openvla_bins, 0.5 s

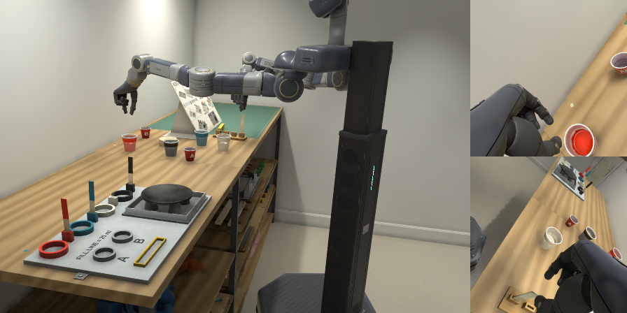R 36 -230 2075, -4 96 29, -33 26 -91, 15, tips 15 26 124, 15 67 125, 6 44 74, -10 40 66, -21 39 60. L -442 -189 1824, -3 96 29, 80 20 -56, 10, tips 15 -29 124, 15 -64 126, 7 -44 74, -10 -40 66, -22 -39 60. Base. Camera 538, 4 -96 -29

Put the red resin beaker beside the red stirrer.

128 157 138 128 128 128 6 128 135 128 129 120 128 128 128 128 128 128 128 128 128 128 128 128 128 128 128 128 26 128 128 128 128 128 128 128 128 128 128 128 128 128 128 128 128 128 128
